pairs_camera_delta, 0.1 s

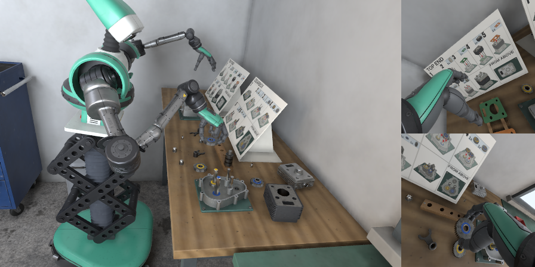R 42 21 1041, -9 89 44, 99 12 -4, 50, tips 15 13 124, 24 78 125, 6 78 125, -10 42 56, -22 42 51. L 25 -393 1636, -10 90 42, -96 2 -27, 96, tips 15 12 123, 21 -106 124, 4 -106 125, -13 -107 122, -28 -104 102. Base. Camera 574, 10 -90 -43

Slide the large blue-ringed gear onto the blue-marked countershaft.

R: position x=+6 y=+19 z=-52 rotation rx=-0.6 ry=+5.3 rz=+2.9 grip=-15 thumb thumb_x=+1 thumb_y=+22 thumb_z=-4 index index_x=-1 index_y=-11 index_z=-2 middle middle_x=+0 middle_y=-11 middle_z=-3 ring ring_x=+0 ring_y=+1 ring_z=+0 little little_x=+0 little_y=+0 little_z=+0 | L: position x=+0 y=+0 z=+0
